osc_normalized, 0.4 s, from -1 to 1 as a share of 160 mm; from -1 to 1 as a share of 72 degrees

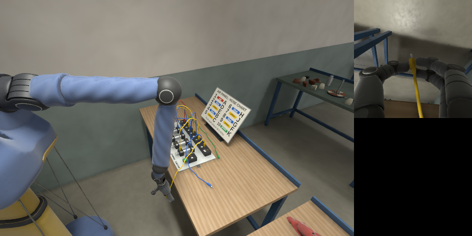R 55 -771 759, 11 -18 -98, 88 48 1, 10, tips 0 -18 159, 15 14 160, -15 14 160. Base. Camera -621 -824 1847, 82 -2 -57, -4 -100 -2

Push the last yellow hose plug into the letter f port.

[0.000, 0.000, 0.000, 0.000, 0.000, 0.000, 1.00, 0.000, 0.080, -0.052, 0.000, -0.065, -0.040, 0.000, -0.060, -0.038, 0.000, 0.000, 0.000]
